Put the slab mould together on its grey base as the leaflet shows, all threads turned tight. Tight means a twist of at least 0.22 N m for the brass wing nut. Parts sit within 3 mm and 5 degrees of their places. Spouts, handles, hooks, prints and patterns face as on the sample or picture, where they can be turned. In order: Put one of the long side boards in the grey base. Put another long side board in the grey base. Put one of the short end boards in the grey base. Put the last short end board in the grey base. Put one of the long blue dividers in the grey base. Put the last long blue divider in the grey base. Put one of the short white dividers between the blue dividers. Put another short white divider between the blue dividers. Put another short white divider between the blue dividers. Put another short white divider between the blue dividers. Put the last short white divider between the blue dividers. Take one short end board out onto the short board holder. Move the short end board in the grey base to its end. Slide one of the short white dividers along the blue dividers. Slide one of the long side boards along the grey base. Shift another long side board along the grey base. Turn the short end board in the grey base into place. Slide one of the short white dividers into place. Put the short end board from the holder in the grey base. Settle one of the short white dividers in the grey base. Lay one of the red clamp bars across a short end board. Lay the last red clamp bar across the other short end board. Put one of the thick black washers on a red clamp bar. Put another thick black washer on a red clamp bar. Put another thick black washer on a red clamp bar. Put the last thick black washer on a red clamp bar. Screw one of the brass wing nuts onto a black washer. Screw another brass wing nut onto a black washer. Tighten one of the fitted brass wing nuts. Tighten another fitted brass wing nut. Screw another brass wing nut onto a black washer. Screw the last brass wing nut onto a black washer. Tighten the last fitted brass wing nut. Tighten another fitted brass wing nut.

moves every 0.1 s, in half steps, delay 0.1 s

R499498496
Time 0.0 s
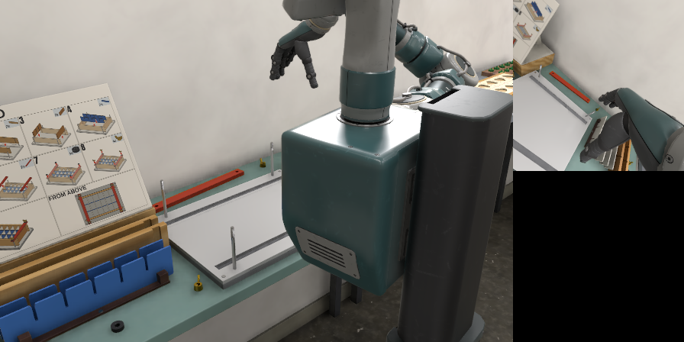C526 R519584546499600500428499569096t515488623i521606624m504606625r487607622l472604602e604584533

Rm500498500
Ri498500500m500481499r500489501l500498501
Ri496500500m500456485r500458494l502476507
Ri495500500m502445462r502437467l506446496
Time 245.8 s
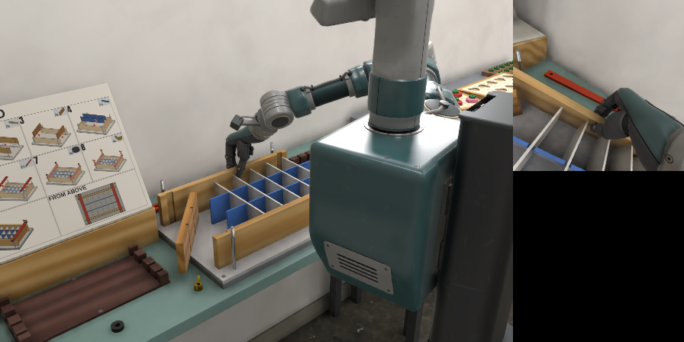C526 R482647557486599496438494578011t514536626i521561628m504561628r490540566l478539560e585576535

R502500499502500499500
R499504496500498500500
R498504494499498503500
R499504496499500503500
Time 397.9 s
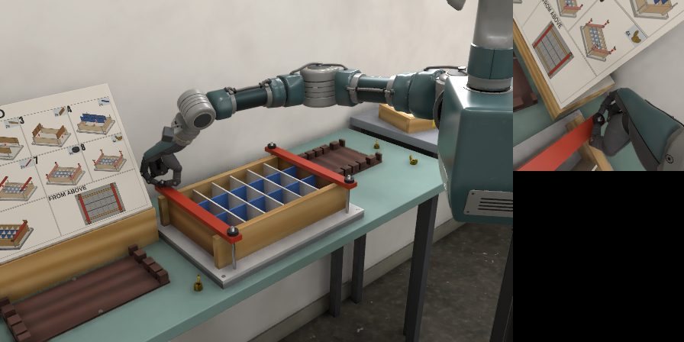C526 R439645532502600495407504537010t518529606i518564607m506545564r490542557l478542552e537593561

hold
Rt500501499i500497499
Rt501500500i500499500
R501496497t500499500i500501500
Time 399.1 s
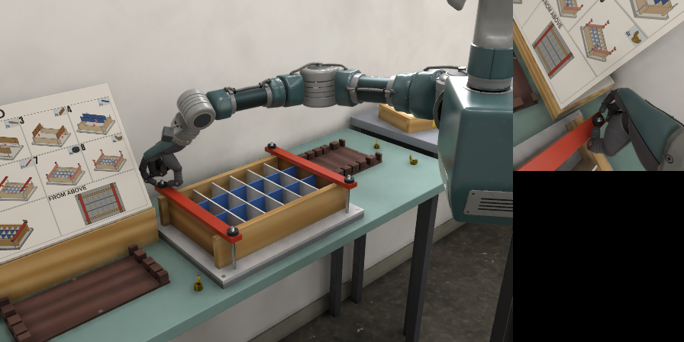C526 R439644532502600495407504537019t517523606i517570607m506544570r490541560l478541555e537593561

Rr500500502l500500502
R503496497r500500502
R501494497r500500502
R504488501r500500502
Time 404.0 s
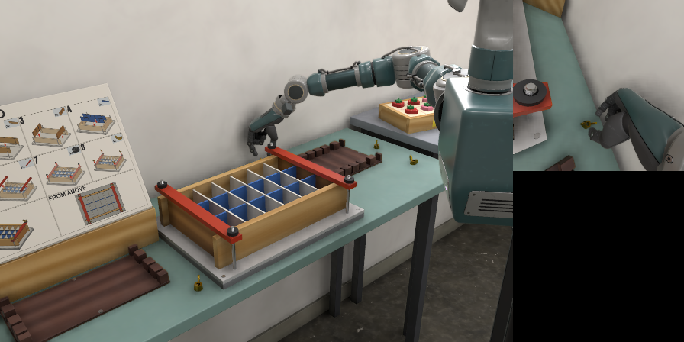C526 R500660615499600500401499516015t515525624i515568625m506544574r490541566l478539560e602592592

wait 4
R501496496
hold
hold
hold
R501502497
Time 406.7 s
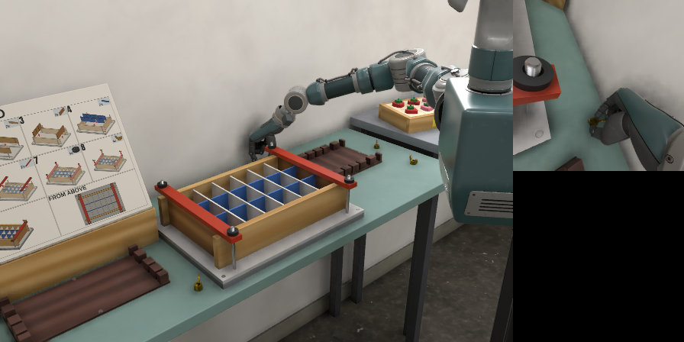C526 R500667614500600500401499516006t515532625i515563625m506544574r490541566l478539560e600594592

Rt500501500i500499500
Rt501504498i501495498r500500499l501500499
Rt501509497i502491497m500500497r500500497l501500497
Ri501492497
Rm500500497r500500497l501500497
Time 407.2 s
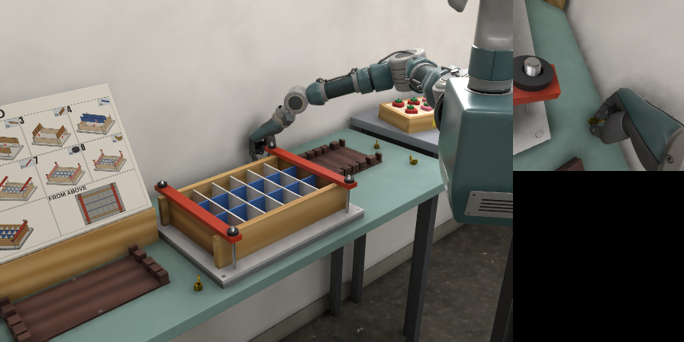C526 R500667614499600500401499516004t515534624i516560625m506544573r490541565l479539559e600594592

Rm500500497r500500497l501500497
R503496497m500500497
R503490497m500500497r500500497l500500498
R501476496m500500497r500500497l500500498
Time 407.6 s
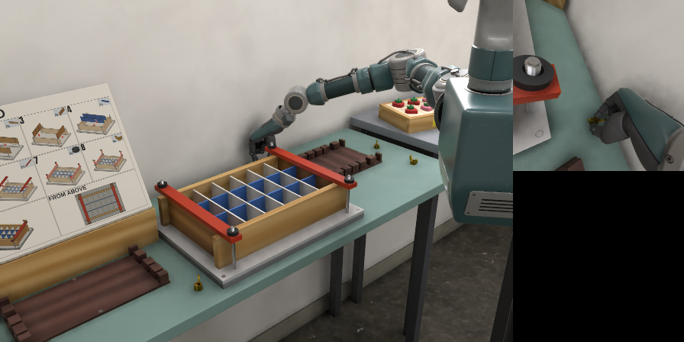C526 R500667614500600500401500516003t515534624i516560625m507544569r490540561l479539555e600594592

R500462494500502500500
R505446488500510500500m500500497r500501497l500501498
R509432482500520500500
R511422469500530500500m500500497
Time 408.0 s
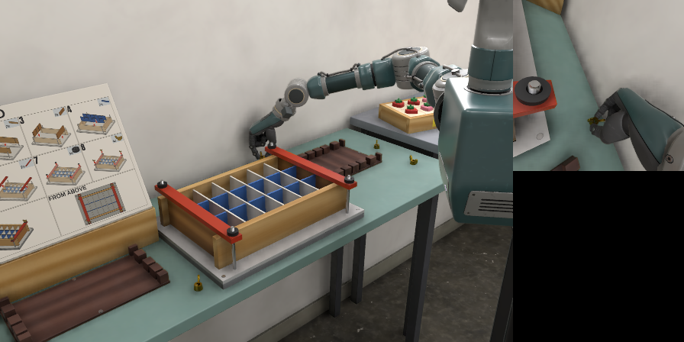C526 R500660613500600500402500520003t515534624i516560625m507544566r490540558l479540553e603592592

R512418458500540500500
R515418447499548498500m500501498r499501499l500501499
R516424438499552498500
R516434432500552500500
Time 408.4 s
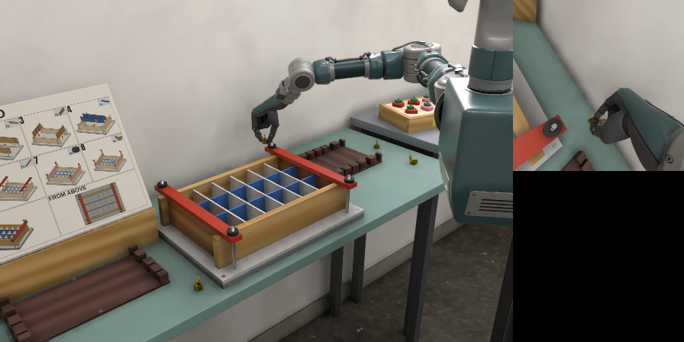C526 R503643605500600500411500546003t515534624i516560625m507544563r490541557l479541551e608589592

R516446430500548500500
R514468437499540498500
R508486447499532498500
R505504463499522498500e477498501
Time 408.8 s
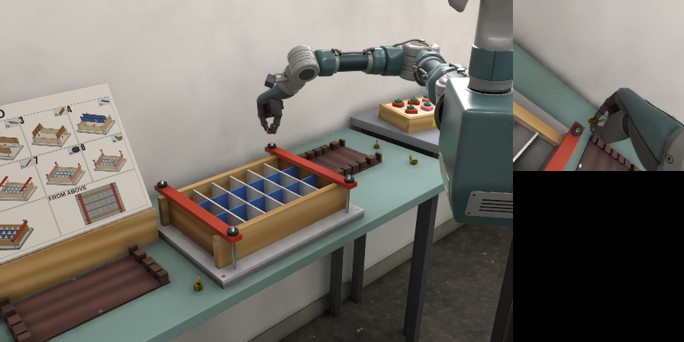C526 R506631592499600500433499574004t515534624i516560625m507545563r490542556l478541551e605589593

R504514478500512500500e488498502
R505514488e496498501
R503508495499500498500
R501502497
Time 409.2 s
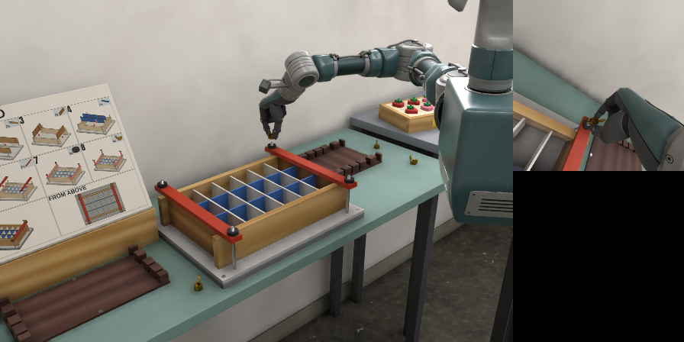C526 R507634587499600500442499581004t515534624i516560625m507545563r490542556l478541551e601588593

R501502497
hold
hold
hold
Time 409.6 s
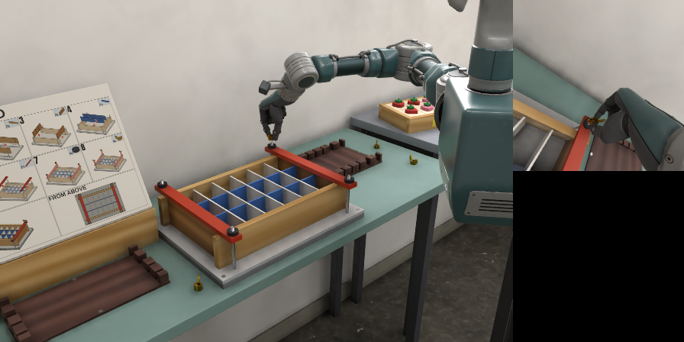C526 R507634587500600500441500581004t515534624i516560625m507545563r490542556l478541551e601588593

hold
R501500497
R501504497
R501506497500502500500
R501506497
R501506497
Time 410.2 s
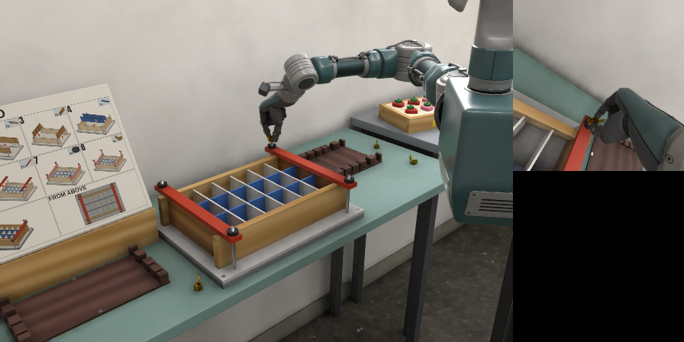C526 R507635587500600500442500581004t515534624i516560625m507545563r490542556l478541551e601589593

R503508497
R503508497501500502500
R501506497
R501504497
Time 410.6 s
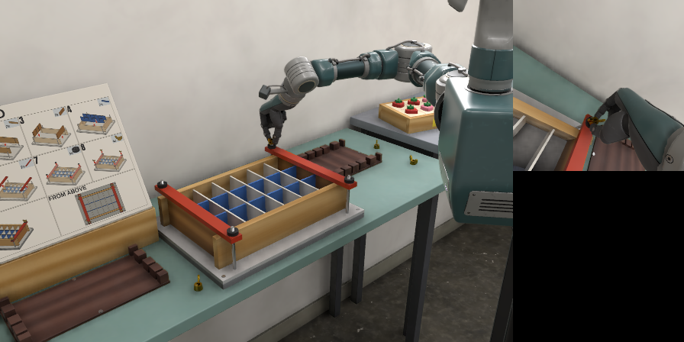C526 R507637586499600500442500581004t515534624i516560625m507545563r490542556l478541551e601589593

R501498497
hold
hold
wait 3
R503500497505500503500t500506498i501495499r500501500
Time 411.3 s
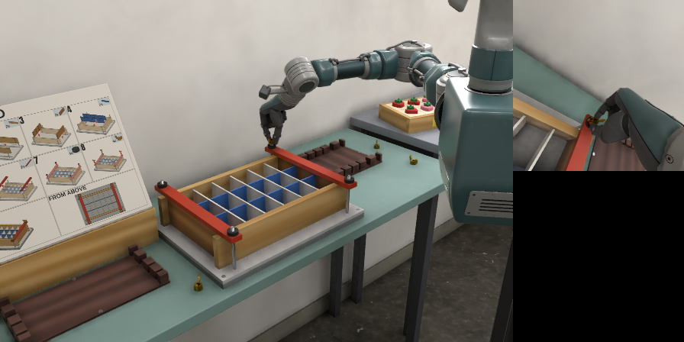C526 R507637586499600500442500581004t515534624i516560625m507545563r490542556l478541551e601589593

R503500495508500506500t500502500i500498500
R505500494511500507500t500499500i500501500r500499500
R505502494513500508500t500498500r500499500
R506502494513500508500t500498500i500501500
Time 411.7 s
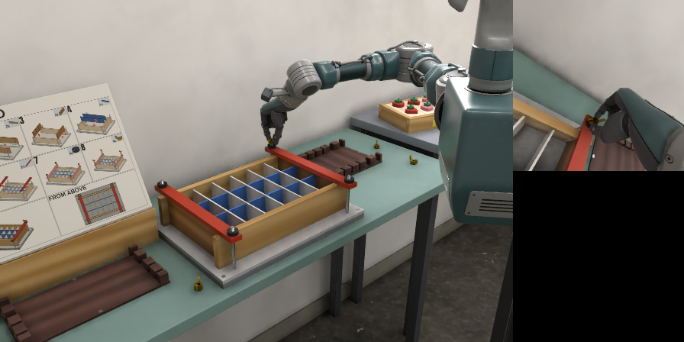C526 R507637586496600505442494581005t515534624i515562625m507545563r490542556l478541551e602589593

R506502492513500508500t500497500i500502500
R504502492513500508500t500493500i500505500m500500502r500500501l500499501
R506500494509500508500t500492500i500509499r500499502l501498503
R519498500506496505500t500493500i500508500m500498507r500499506l500499505
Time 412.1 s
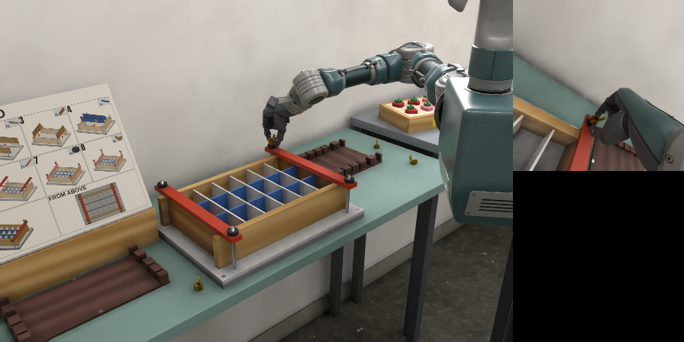C526 R508638586490598515443482580010t515530624i515565625m507545563r490541556l478541551e603590593

R534498502503492501500i500503500m500498508r500499504l500499504
R537498492500490500500m499499507r500500503
R533498479500490500500i500497500m499500505r500500502l501500502
R521500468500490500500r500500502
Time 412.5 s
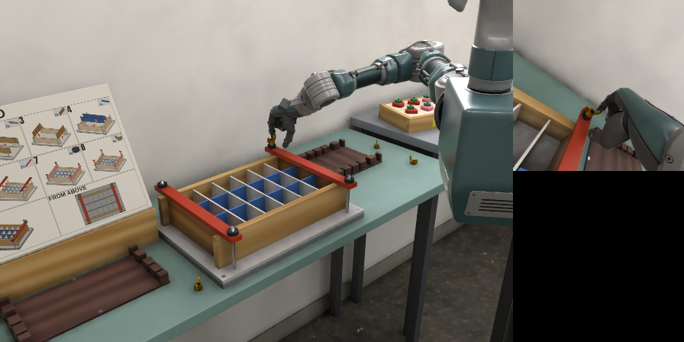C526 R513638586487598517439479577020t515523624i515574625m507543571r490540561l478539556e611589592

R507500462500490500500i500495500r500500502l501500502
R489500464500490500500i500494500r500500502l500500502
R475500472500490500500i500493499r500500502
R466498486500490500500i500493499r500500502l500500502
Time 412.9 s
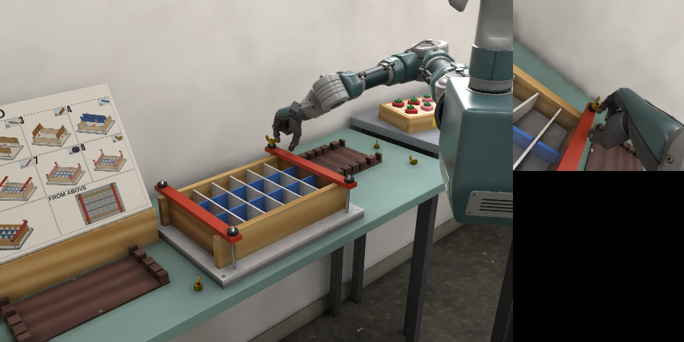C526 R515638579486598516434479572020t515523624i514573626m506543574r490540564l479539558e612589592

R464498499500490500500i501494499
R469500514500490500500
R478502530500490500500
R496502539498490501500i500503501
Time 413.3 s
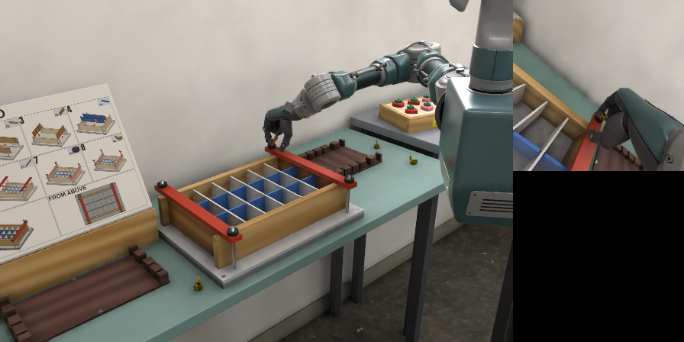C526 R508638579485598515429479567016t515523624i515565624m506543574r490540566l478539560e607589593

R513500540500490500500i500504501
R529500531500490500500i499505501
R540498521500492500500i499505501
R543498503500492500500i499503500
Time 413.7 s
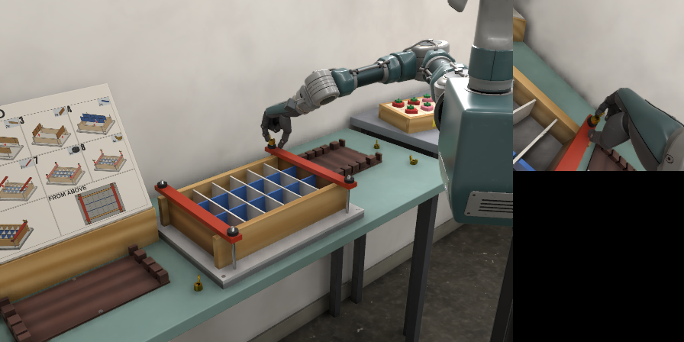C526 R509638586484598513424479561018t515523624i516568625m506543574r490540566l478539560e615588592

R538498486500490500500
R524500471500490500500
R511500463500490500500i500496499
R495498464500490500500i500495499
